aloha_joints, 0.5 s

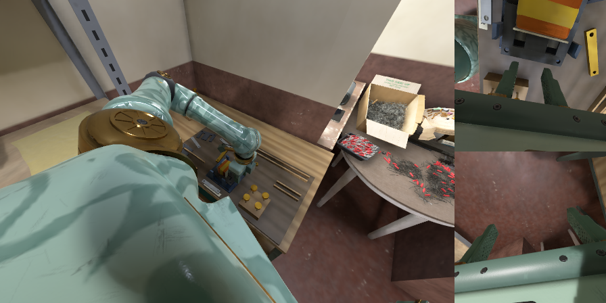R joints 66 47 -77 122 107 -114 110, 371 -187 976, 0 -1 -100, 0 100 -1, 110. L joints 63 75 -93 124 86 -82 8, 311 346 896, 0 3 -100, 94 35 1, 37. Torso joints 403. Base. Head 60 48. Camera 85 68 1439, 34 58 -74, 86 -51 0
[1.098, 1.316, -1.623, 2.163, 1.501, -1.427, 0.142, 0.34, 1.151, 0.825, -1.340, 2.131, 1.873, -1.996, 1.915, 1.00, 0.403, 0.000, 0.000, 0.000, 1.039, 0.835]

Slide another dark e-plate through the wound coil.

[1.062, 1.316, -1.630, 2.132, 1.458, -1.376, 0.109, 0.34, 1.152, 0.825, -1.340, 2.131, 1.873, -1.996, 1.916, 1.00, 0.403, 0.000, 0.000, 0.000, 1.038, 0.835]
